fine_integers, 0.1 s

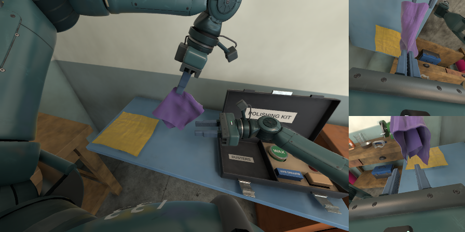R 424 54 198, -17 97 -19, 98 17 0, 34. L 429 128 338, -6 33 -94, -98 -17 0, 3. Base. Head 20 41. Camera 108 29 524, 71 26 -66, 35 -94 0
42415,5383,19821,-12029,-14363,-9992,3444,42856,12775,33839,-22194,18605,3786,317,0,0,0,3523,7200

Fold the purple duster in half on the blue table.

42415,5383,19819,-12029,-14362,-9992,3444,42853,12770,33848,-22197,18600,3790,0,4,10,0,3499,7200
